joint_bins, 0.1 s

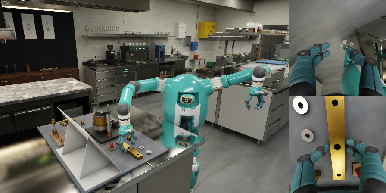R joints 95 59 -104 46 124 -70 45, 613 -406 32, 12 12 -99, 71 -71 0, 42, tips 0 -30 145, 12 29 146, -12 29 147. L joints 128 99 -104 109 -65 96 -42, 364 385 217, -1 0 -100, 27 -96 0, 40, tips 0 29 145, 12 -28 146, -12 -28 146. Torso joints 486. Base. Camera 1593 -232 658, -95 -7 -30, -8 100 0

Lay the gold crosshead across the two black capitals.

128 128 128 128 128 128 128 68 128 128 128 128 128 128 128 128 128 128 128 128 128 128 128 128 81 128 128 128 128 128 128 128 128 128 128 128 128 128
